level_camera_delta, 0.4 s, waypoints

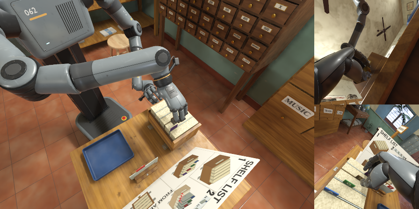R 81 490 300, 5 100 -7, 57 -8 -82, 28, tips 17 24 124, 25 69 125, 6 69 124, -15 70 121. L 9 607 426, 56 1 -83, 37 89 26, 14, tips 15 -34 123, 25 -63 124, 6 -65 124, -14 -60 121. Camera 661, 1 82 57, 100 -2 0

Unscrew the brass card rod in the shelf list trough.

R500500500500500500501t499500499i500500500m500500500r500500500 L496495498436498593486t506470486i499516494m500509496r500501500
